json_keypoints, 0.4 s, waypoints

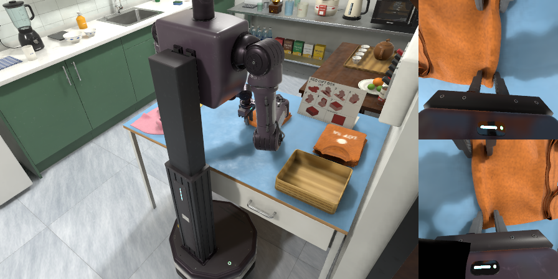R 421 -74 818, 20 18 -96, 98 2 21, 24. L 413 55 817, 21 0 -98, -98 -2 -21, 27. Base. Camera -646 -670 1739, 55 54 -63, 66 -74 -6
{"right": {"points": [397.1, -95.5, 933.4, 399.7, -74.5, 813.2, 443.1, -73.6, 822.5]}, "left": {"points": [387.5, 54.4, 934.4, 389.7, 54.2, 812.1, 435.9, 55.2, 822.1]}, "base": [0.0, 0.0, 0.000]}

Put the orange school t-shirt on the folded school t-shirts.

{"right": {"points": [390.4, -96.7, 928.8, 409.4, -75.3, 811.0, 442.4, -74.6, 821.5]}, "left": {"points": [380.8, 54.2, 930.4, 400.8, 54.3, 810.8, 433.8, 55.0, 821.3]}, "base": [-0.1, 0.0, 0.000]}
